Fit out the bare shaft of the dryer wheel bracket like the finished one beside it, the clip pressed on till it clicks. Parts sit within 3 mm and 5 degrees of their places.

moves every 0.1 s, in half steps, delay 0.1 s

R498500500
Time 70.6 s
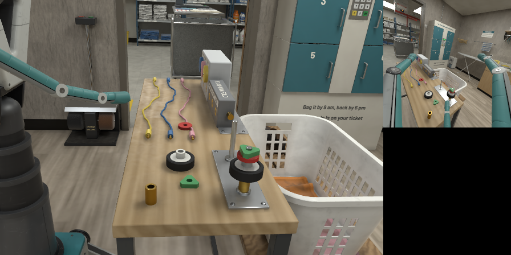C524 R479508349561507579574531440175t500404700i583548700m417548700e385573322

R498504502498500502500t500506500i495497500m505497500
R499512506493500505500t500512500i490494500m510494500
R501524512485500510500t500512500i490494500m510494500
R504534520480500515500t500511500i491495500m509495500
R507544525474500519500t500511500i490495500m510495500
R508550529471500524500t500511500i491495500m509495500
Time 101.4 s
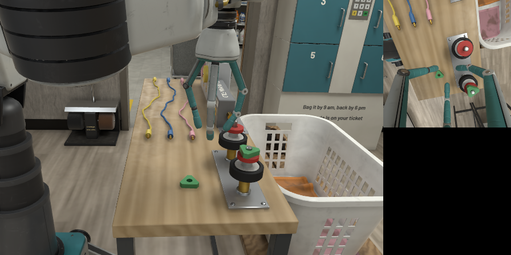C524 R513568398500600500580500441054t500467700i529517699m471517699e470508317

R452570453500482500500
R466564468500486500500
R480550480500490500500
R491530491500494500500
hold
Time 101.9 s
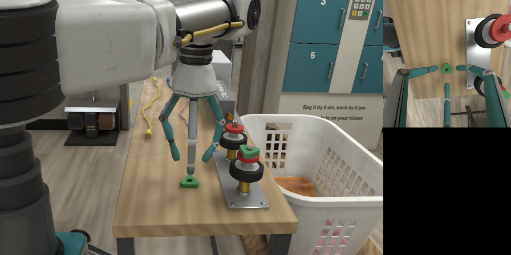C524 R505581391500600500586500450054t500466700i529517699m471517699e462512310

R500504498
hold
hold
R498514498t500505500i496498500m504498500
R498528498
R498540498500498500500t500505500i496498500m504498500
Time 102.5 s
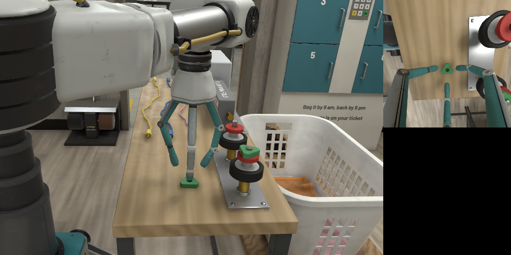C524 R505584390500600500587500451049t500469700i527516699m473516699e462513310

R500540498t500505500i496498500m504497500
R500530498t500505500i496498500m504497500
R498520498t500505500i496498500m504498500
R496512498t500505500i496498500m504498500
Rt500505500i497498500m504498500
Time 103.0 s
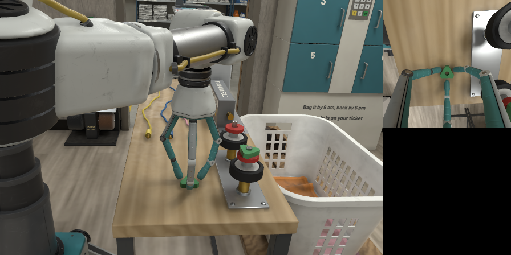C524 R505590390500600500587500451034t500477700i521512699m480512699e462516310

R498502498t500505500i497498500m504498500
Rt500505500i497498500m504498500
Rt500505500i497498500m504498500
Rt500503499i496498499m504497499
Rt500509497i488493496m512492496
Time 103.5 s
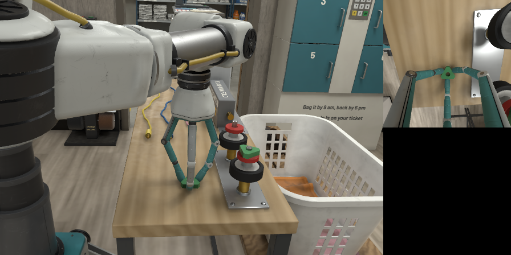C524 R505591390500600500587500451025t500483700i518511700m484510700e462516310

Rt500515494i481488492m519488492
Rt500516494i480488492m521488491
R498496498
R498482498500494500500i480488492
R498460498500488500500m520487492
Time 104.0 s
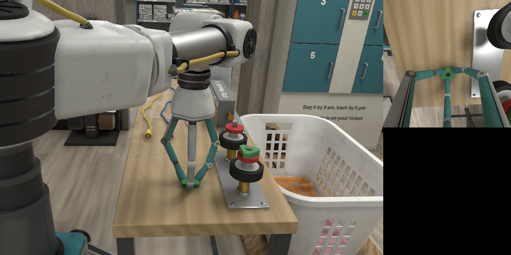C524 R505590390500600500588500452023t500485699i517510699m485510699e462515310

R500428500500478500500
R505404505500472500500
R516390516500466500500e531456521
R526392529500464500500e545454537
R544406545500464500500
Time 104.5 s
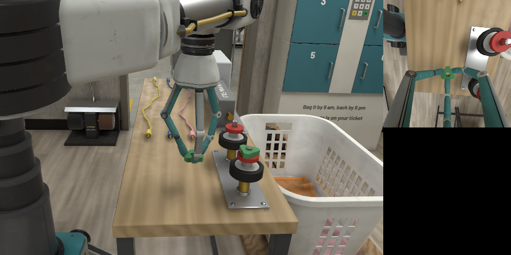C524 R507571393500600500596500471023t500485699i517510699m485510699e465508313

R555426558500466500500
R567454569500466500500
R571474574500466500500
R571492576500468500500
R567502571500470500500
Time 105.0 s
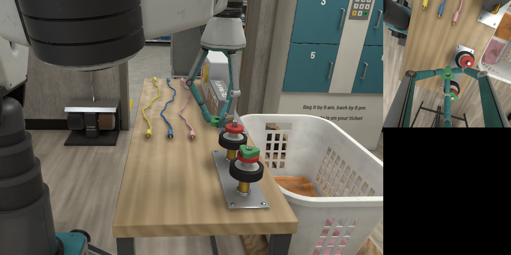C524 R520561405500600500600500493023t500485699i517510699m485510699e476503325

R555506558500476498500
R539506540500482498500
R521502522
hold
hold
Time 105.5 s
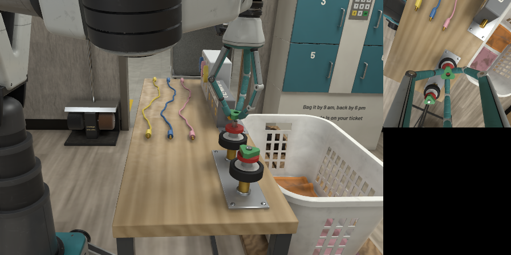C524 R530562416500600499600501508023t500485699i517510699m485510699e485503339

R498500496502500498500
hold
hold
R496508498
R496514496
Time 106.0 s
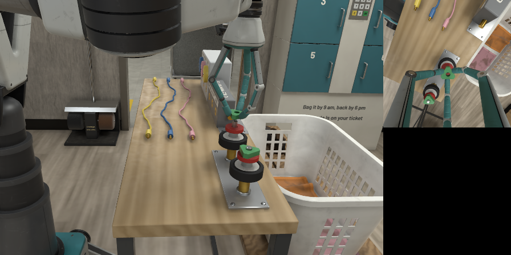C524 R530562416500600500600500508023t500485699i517510699m485510699e484503338

R496520496
R496520496
R496522498
R496522498
R498518498
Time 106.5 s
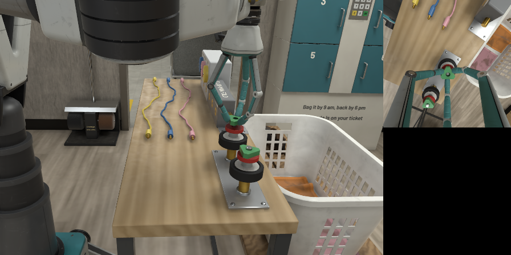C524 R529566416500600500600500508023t500485699i517510699m485510699e484505337

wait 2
Rt500514495i479489492m521488491
hold
Rt500519493i474486489m527485488
R498502498t500533485i456475476m543475475
R498504498t500545477i444468463m556468461
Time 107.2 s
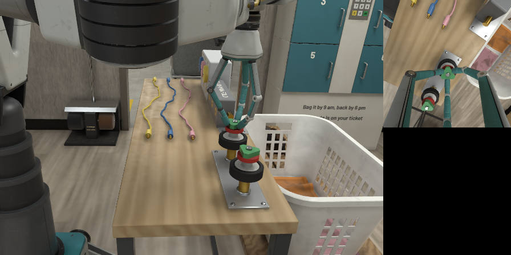C524 R529567416500600500600500508022t500485699i516510699m485510699e484505337

R498508498i444468462m556467461
R498514498m556467461
R498522498i444467462
R500530498
R500538498
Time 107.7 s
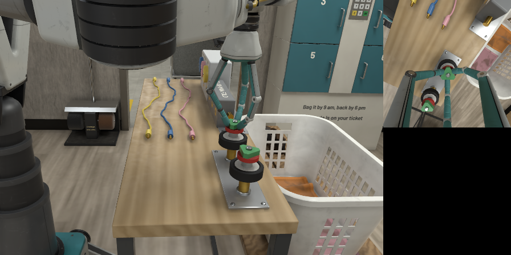C524 R529568416501600500600499508021t500486698i515510698m485510698e484506337

R500542498t500544476i446467463m555467462
R500542498
hold
hold
hold
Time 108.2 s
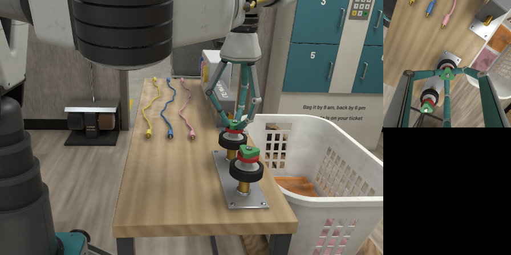C524 R529569416502600501600498508021t500485696i515509697m485508697e484506337

R498522496
R498506496t500546478i446469466m555469465
R498498496
R496492498
hold
R496494498i446468464m555469464
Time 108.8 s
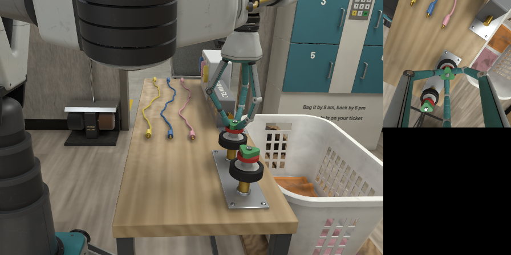C524 R529568416501600500600499508021t500485696i515509698m485508697e484506337

hold
hold
Rt500524491i470482486m531483486
R498498498t500501500i500500501m500500501
Rt500499500i501500500m499500500
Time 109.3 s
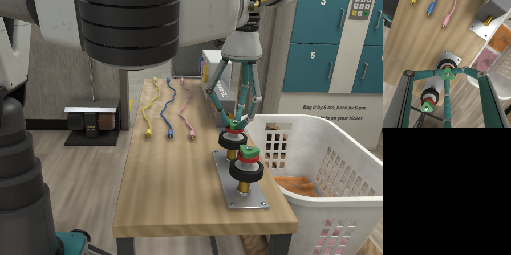C524 R530568416501600500600499508023t500484697i516510698m484509698e484506337

Rt500499500i501501500m499500500
R498498498t500499499i501501499m499500499
R498494498t500498499m499501499
R498480496t500489501i508504500m491506500
R496464496t500483502i513507501m486509501
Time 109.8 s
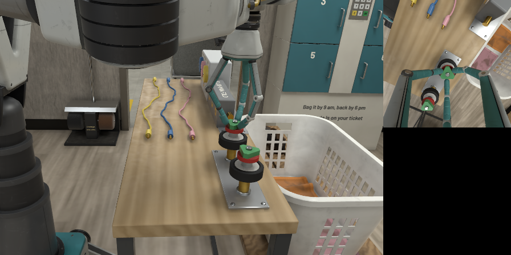C524 R530567416500600500600500508033t500478697i520512698m480511698e484505337

R492444497503500492500t500482502i515509501m485509501
R485430496506500481500i510506501
R473424491508500469500t500495501
R460424487510500463500
R444434483509500461500i501500500
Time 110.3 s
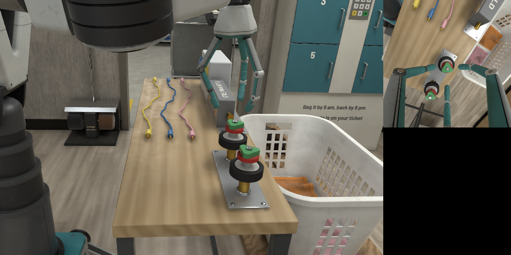C524 R527553415515599504598484508068t500459699i535520699m465520699e480499330

R433444482511500460500t500499500m499501501
R427456480510500463500
R429466480510500465500
R442476485507500473500
R458484489506500481500
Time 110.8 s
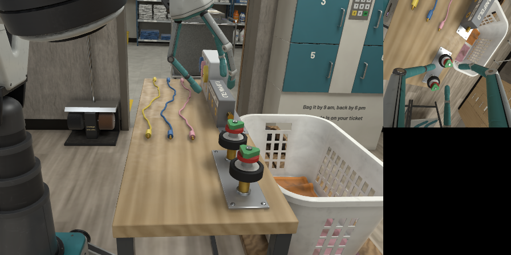C524 R515542412542590511590457506070t500458699i535520699m464521700e470496317

hold
hold
hold
R498500498
hold
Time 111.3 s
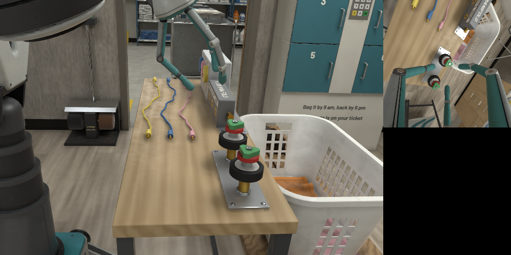C524 R513541411545588512588454505070t500458699i535520699m464521700e469496315

hold
hold
hold
hold
hold
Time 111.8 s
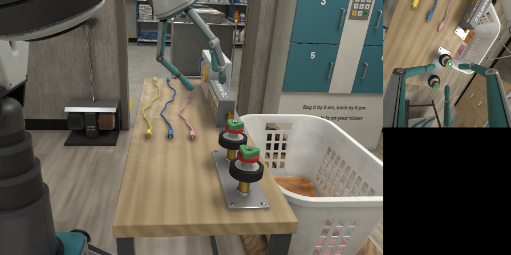C524 R513541411545588512589454505070t500458699i535520699m464521700e469496316

hold
hold
hold
hold
hold
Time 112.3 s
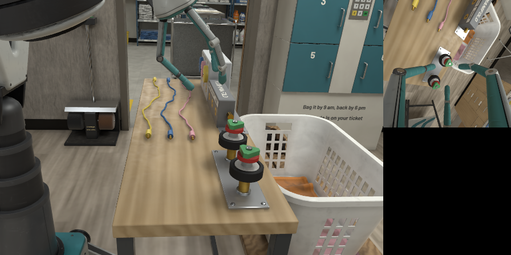C524 R513541411545588512589454505070t500458699i535520699m464521700e469496316

done
